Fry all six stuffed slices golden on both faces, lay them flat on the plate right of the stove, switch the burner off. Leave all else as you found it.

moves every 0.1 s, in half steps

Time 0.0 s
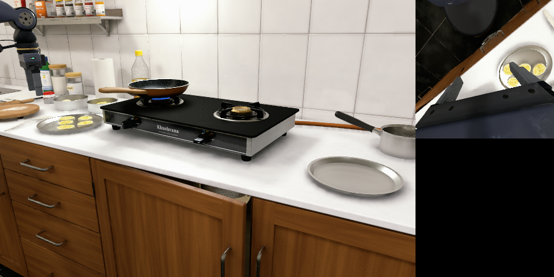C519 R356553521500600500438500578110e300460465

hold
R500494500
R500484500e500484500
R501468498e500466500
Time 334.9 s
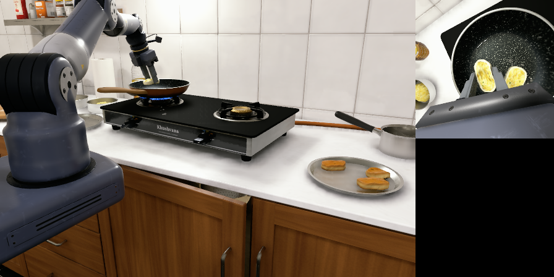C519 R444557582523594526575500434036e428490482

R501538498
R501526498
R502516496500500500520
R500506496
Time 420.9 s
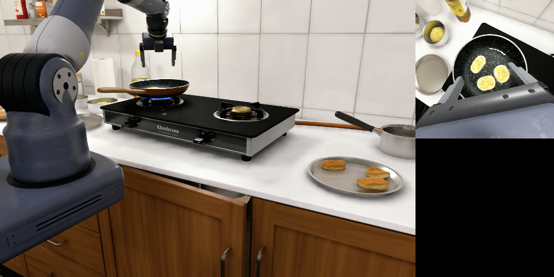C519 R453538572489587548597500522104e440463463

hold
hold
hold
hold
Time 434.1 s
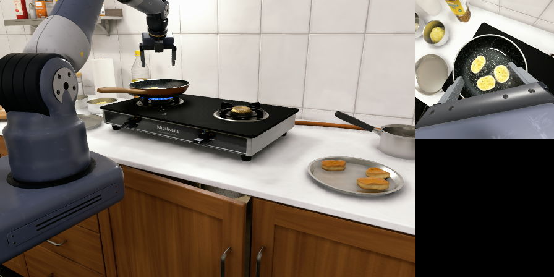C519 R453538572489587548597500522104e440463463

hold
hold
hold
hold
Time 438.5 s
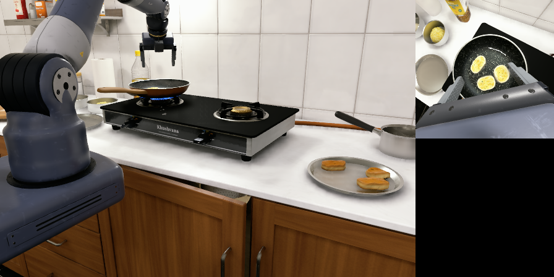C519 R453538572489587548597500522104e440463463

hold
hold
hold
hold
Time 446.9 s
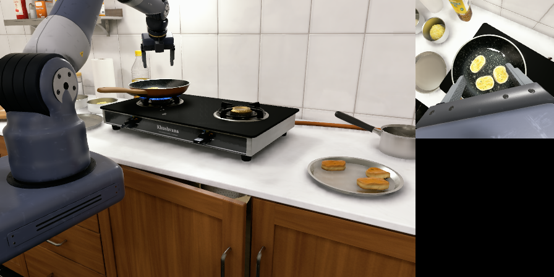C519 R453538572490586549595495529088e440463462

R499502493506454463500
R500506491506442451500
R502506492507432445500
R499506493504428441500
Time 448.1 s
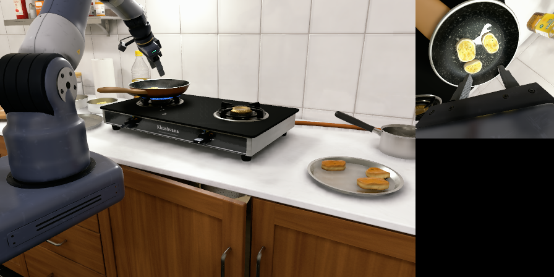C519 R453543568522584549438474574062e431460461

R500506491473430445500
R502506492467432446500
R500508491466430445500
R499506493463430446500
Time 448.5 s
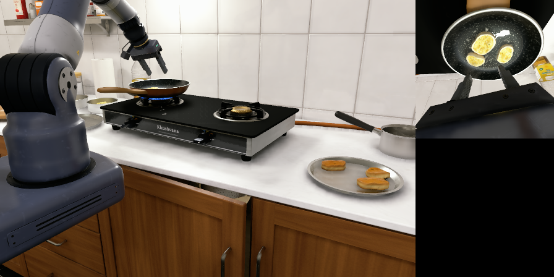C519 R452545567533584544407520531062e429462463

R500504491459432449500
R499506493456432451500
R502508492454432455500
R502506492450432458500
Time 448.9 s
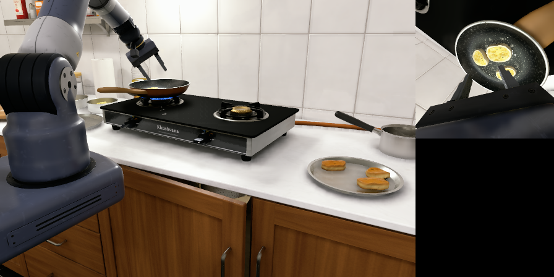C519 R452547566543583536421554471062e426465466

R500506491447432458500
R499508493446432462500
R499510493442432464500
R499512493440432468500
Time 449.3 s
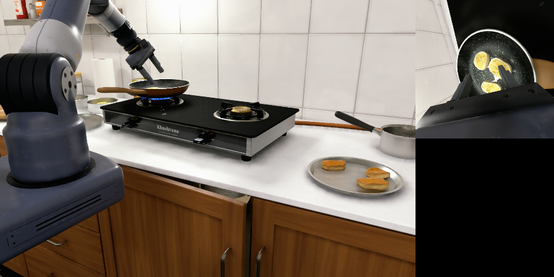C519 R452549565551582526467547418062e424469470

R499514493442434473500
R499514493446442478500
R501512494455452483500
R501510494467466489500
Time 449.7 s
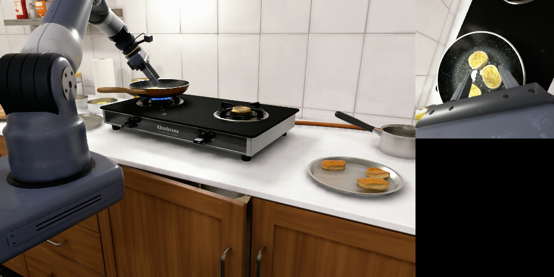C519 R452552564556581516513510401062e422475474

R500506496479478493500
R500502496
R501498498496496498500
hold
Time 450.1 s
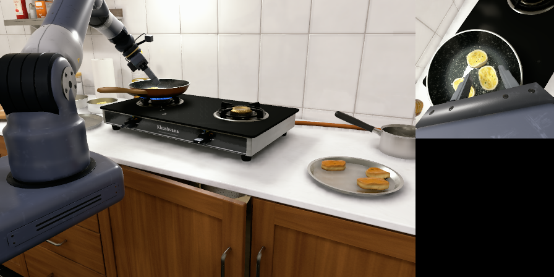C519 R452553564557581514524500403062e422477475

R499498497
hold
hold
hold
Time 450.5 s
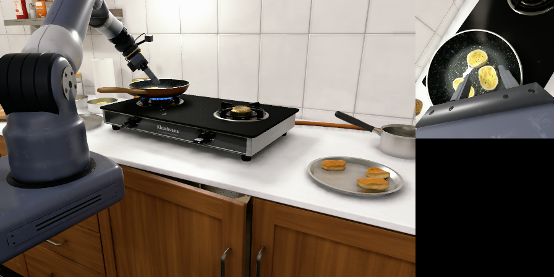C519 R452553564557581514524499403062e422477475

R502504496
R500514496
R500524496
R500530496
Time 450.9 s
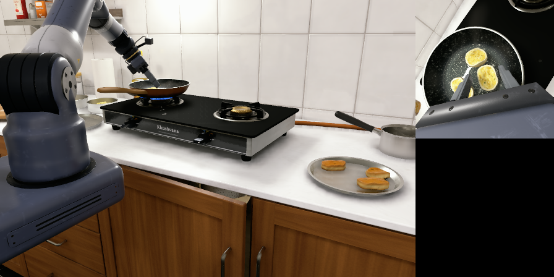C519 R452556564557581514524500403062e422478475

R500534496
R499532497
R499522497
R501512498
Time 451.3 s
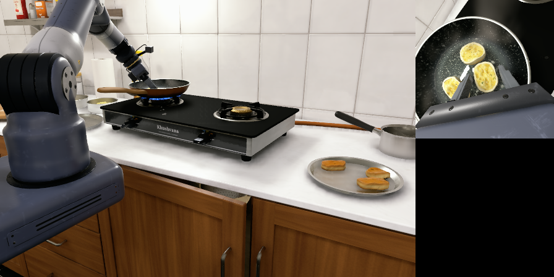C519 R452563563557581514524499403062e422481477

R501506498
hold
hold
R500498496502500501472
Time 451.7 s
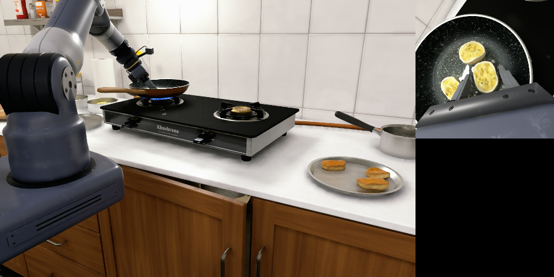C519 R452564564557581514524500403062e422481477

hold
hold
R501498498
hold
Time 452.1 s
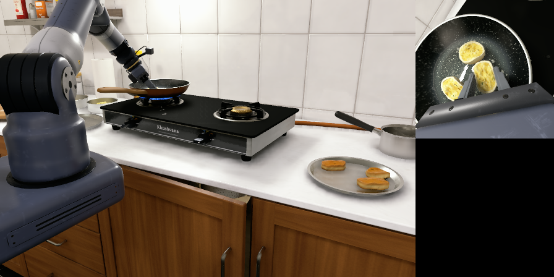C519 R452564563557581514524500403036e422481477

hold
hold
hold
hold
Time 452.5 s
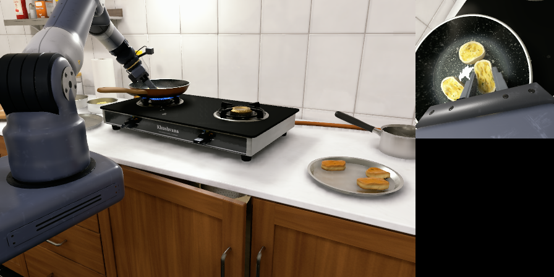C519 R452564563557581514524500403035e422481477

R501490498
R501482498
R500470496501504498500
R500460496505508498500
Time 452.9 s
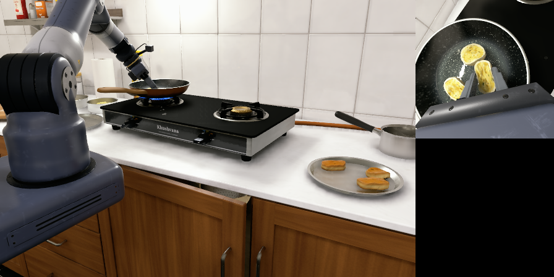C519 R452561563557581514523500403035e422480476

R501460498518524500500
R504464497531542501500
R505472496546560499500
R505476496556574498500
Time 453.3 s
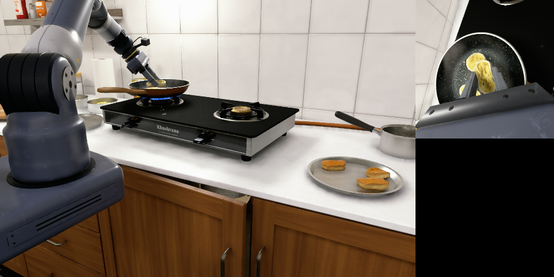C519 R452554563562578514493522403035e421478475

R506478497563580497500
R506478497567580497500
R505480496570578496500
R505480496571576495500
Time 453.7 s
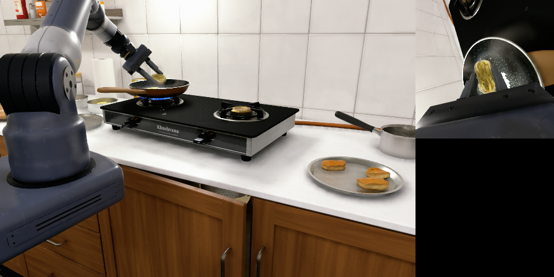C519 R453549563571570511446563445035e419480476

R506484497574572494500
R506490497575572495500
R506498497576570493500
R506506497579568492500
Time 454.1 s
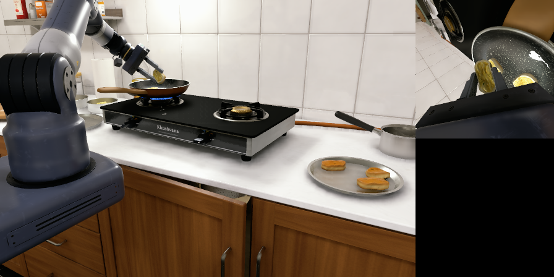C519 R455548563579561507439577519035e417484478

R505510496580566490500
R504510497583564490500
R505510498584560488500
R506510497584558486500
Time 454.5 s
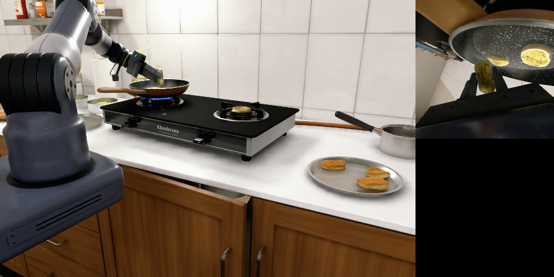C519 R456550563585552502469547583035e415491482

R505514496576550486500
R504518497563540488500
R504524497542526493500
R502530496522514496500
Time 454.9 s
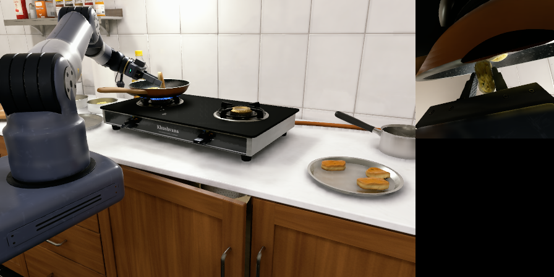C519 R456555563589545498500504600035e414499484

R502524496510506498500
R499516497
R495506497
R488502498500498500522
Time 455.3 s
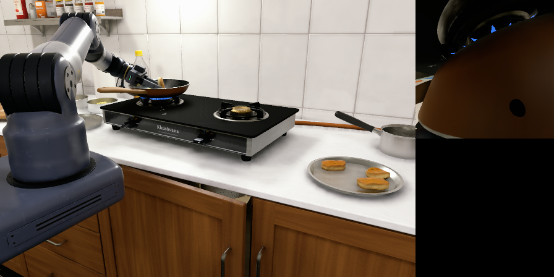C519 R456559563590544497503500600035e414502485

R483498498
R484498496500500500500
R490498497
R495498497
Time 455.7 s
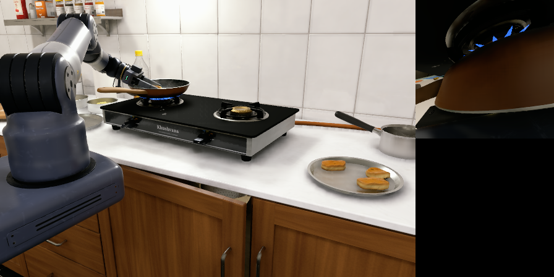C519 R453559563590544498502500600057e412503485

hold
hold
hold
hold
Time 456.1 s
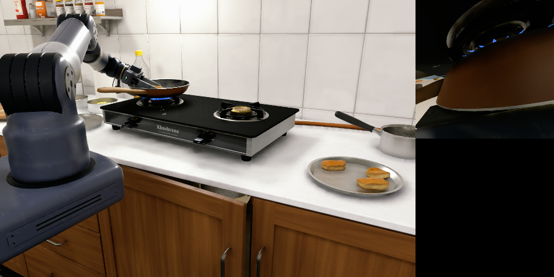C519 R453559563590544498502500600057e412503485

hold
hold
hold
hold
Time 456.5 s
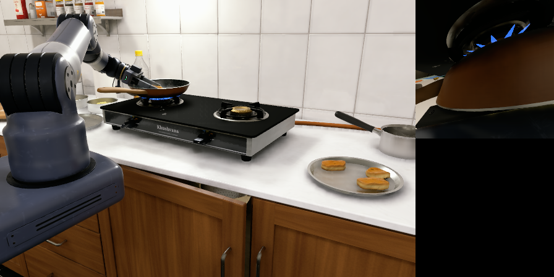C519 R453559563590544498502500600057e412503485

R499488497502500501500
R501478498505498503526
R500470500514496508500
R498464504525492513500
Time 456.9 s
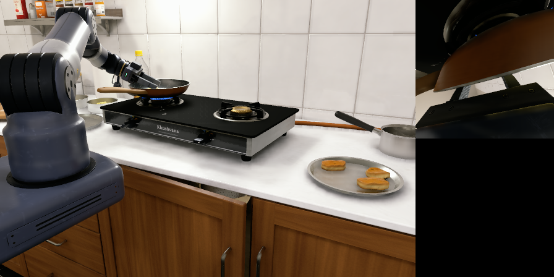C519 R453555563589546502501495600069e412497483

R494460506536488522500
R494462508546488533500
R493468510549488544500
R491474513550490551500
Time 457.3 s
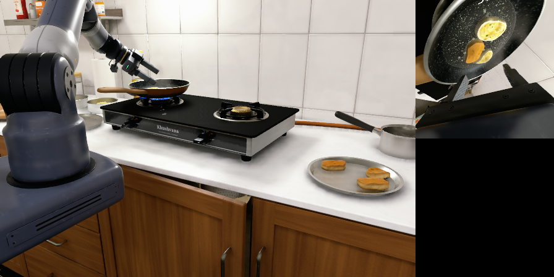C519 R451548566574562526498463593083e416475473

R489482517546494558500
R488486518540496565500
R487490520534498568500
R486494522530500568500
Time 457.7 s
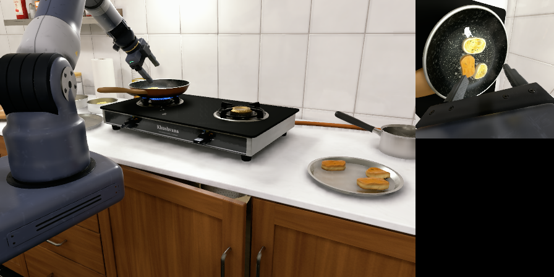C519 R448545570540577549520440578083e425463464

R485500524525502568500
R485502524521504568500
R486506522517502566500
R487510520514500564500
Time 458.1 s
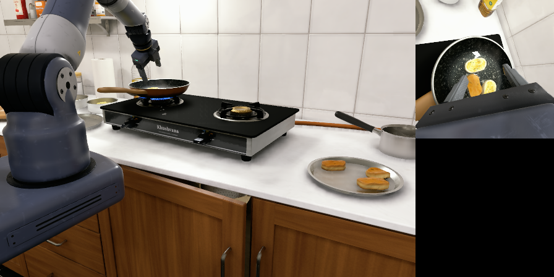C519 R445546576502579561552447567083e434462463

R489514521509500568500
R489518521503498572500
R488520518498494567500
R490518515495492561500
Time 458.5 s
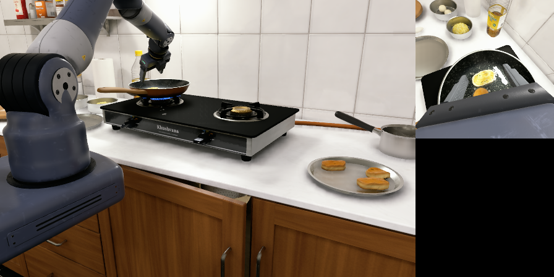C519 R443550580464569563572478565083e444472469

R493514510492492545500
R494510506493494530500
R495504502496496516500
hold
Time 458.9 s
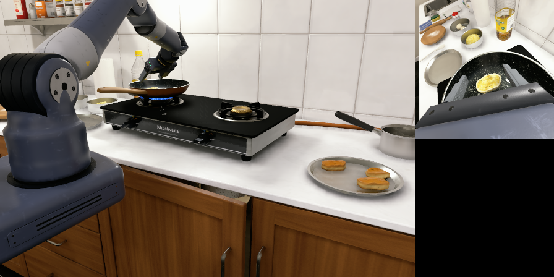C519 R442553582445560558573500569083e450482474

hold
hold
hold
hold
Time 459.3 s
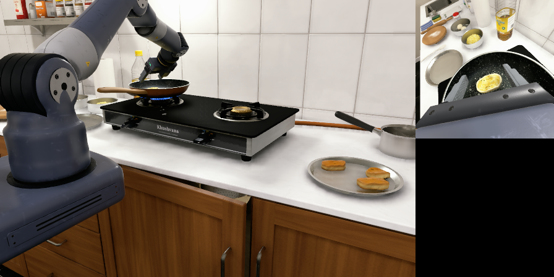C519 R442553582445560558572500569083e450482474

hold
hold
hold
hold
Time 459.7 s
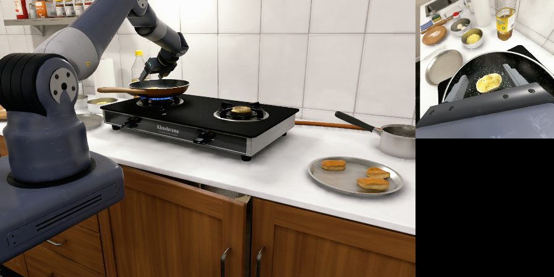C519 R442553582445560558572500569083e450482474

hold
hold
hold
hold
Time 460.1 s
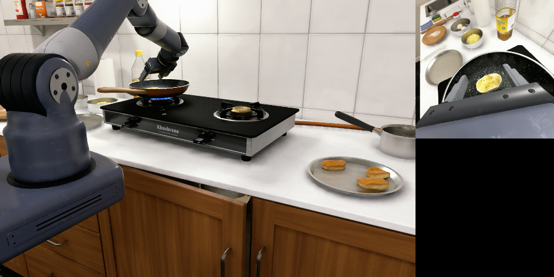C519 R442553582445560558572500569083e450482474

hold
R500506496500496500500
R500514496500492500500
R502524496500488500500
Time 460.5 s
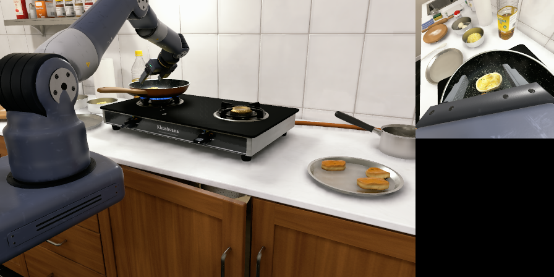C519 R442554582444560556570500571083e450484475

R502532496500488500500
R502534496500490500500
R499530497
R499522497502498501500
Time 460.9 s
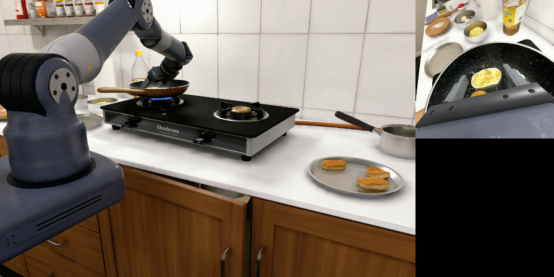C519 R442562582440561552565500576083e452491477

R499512497
R501504498500500500500
hold
R499498497
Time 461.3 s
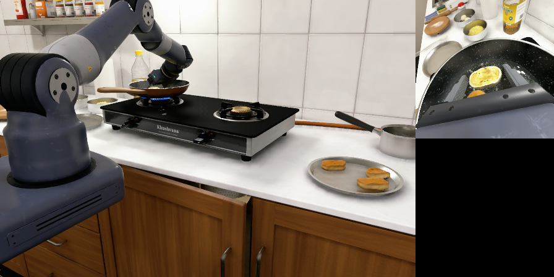C519 R442564582439560552565500576083e452492478

R500498496500500500471
hold
hold
hold
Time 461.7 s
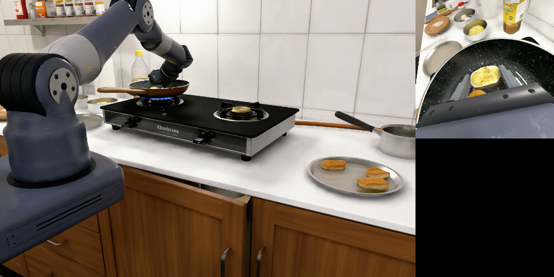C519 R442564582439560552565500576061e452492478

hold
hold
hold
hold
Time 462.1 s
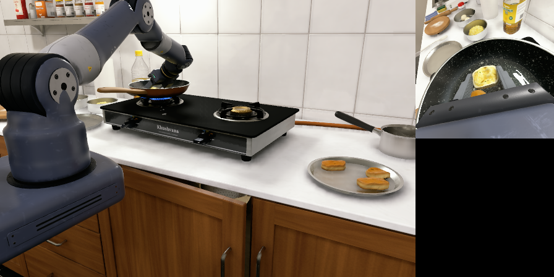C519 R442564582439560552565500576054e452492478

hold
R501490498
R501482498
R499470497503498499500
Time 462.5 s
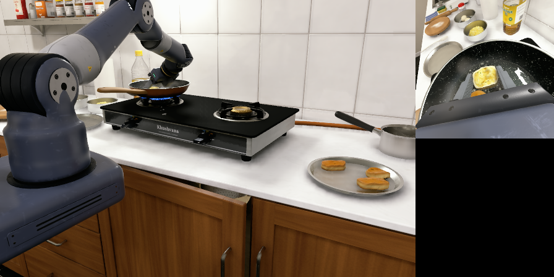C519 R442562582439560552565500576054e452491478

R499462497505496496500
R501460498516486483500
R504462502530474469500
R504470505544462456500
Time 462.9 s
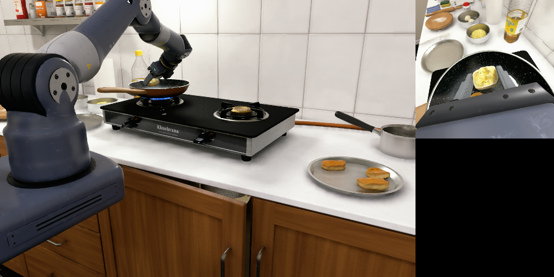C519 R442554583441561553555482582054e451487476

R505474507553452442500
R505478507556446437500
R504478509554444436500
R504480509553444435500
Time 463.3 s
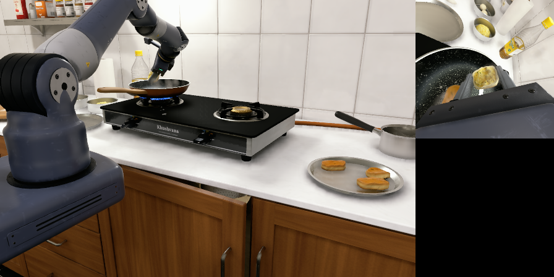C519 R443550585448564557502435576054e449483475

R502484508550442432500
R503492506548442431500
R505502507546442431500
R507514508544440430500
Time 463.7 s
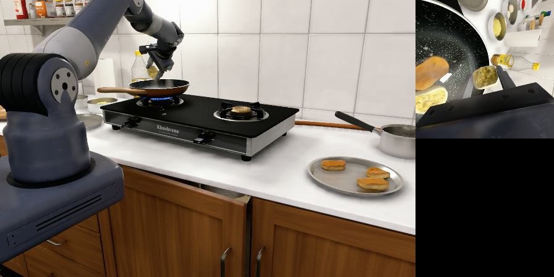C519 R444548587457568560439429536054e447481474

R506518510541438431500
R504520509539438430500
R505520507537438431500
R503522506531444437500
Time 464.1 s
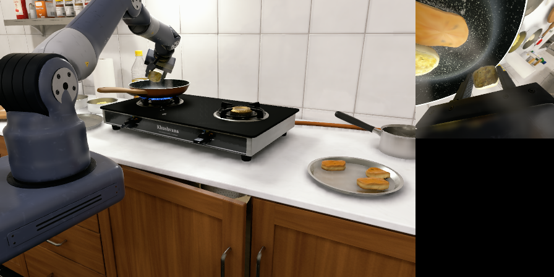C519 R445553590464570561407469481054e445483476

R504524505524454447500
R504528502516470466500
R502530501508484481500
R501524498
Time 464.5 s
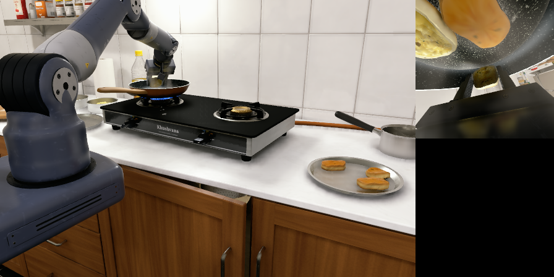C519 R445560591469572562410499456054e445486477

R500516496501498498500
R503506490
R506500485502500501525
R508496484
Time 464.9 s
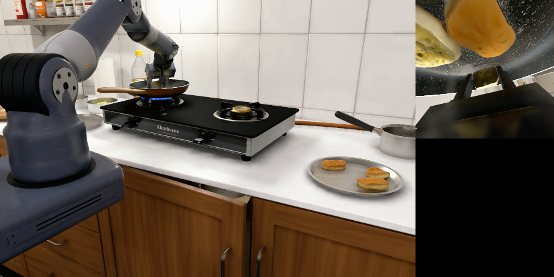C519 R446562590469572562411500455056e445486477

R508498484
R507498488
hold
R500496496
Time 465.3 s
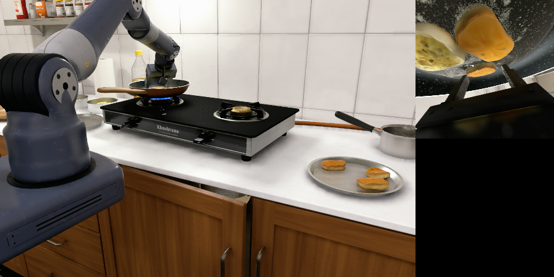C519 R447562588469572562411500455079e446484476

hold
R502498496
hold
hold
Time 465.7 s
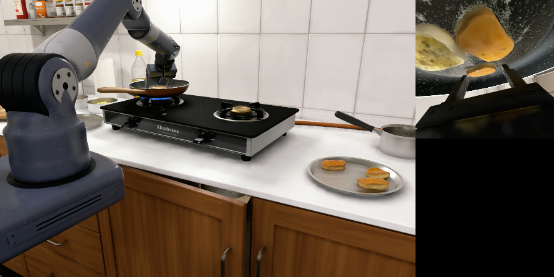C519 R447562588469572562411500455079e446484476

hold
hold
hold
hold
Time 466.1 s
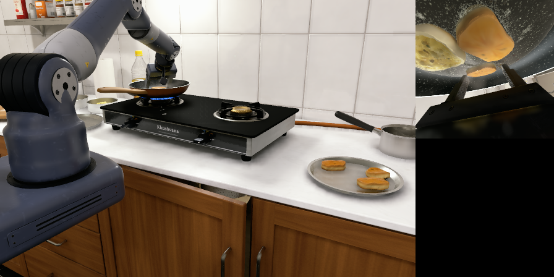C519 R447562588469572562411500455079e446484476

R499488497
R500476496499500497500
R504464493501498489500
R506456492504496480495
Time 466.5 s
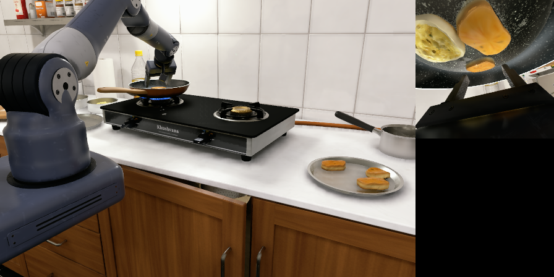C519 R447558587471573562411503454079e445481475

R511452488505492464500
R516454483504486450500
R521462477500482436500
R527470476496478427500
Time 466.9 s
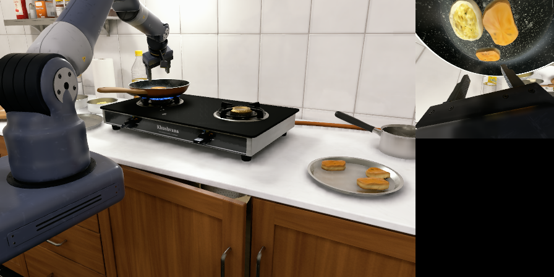C519 R451549585492578562423535446074e440472470

R528476474489472424500
R528482474484472424500
R528490474479472425500
R528496474472472426500
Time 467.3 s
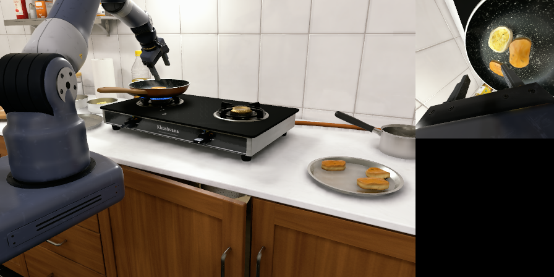C519 R456545580524580555466560428074e433467468

R529504475466476428500
R529510475462478432500
R527518476453480434500
R526522477450484437500
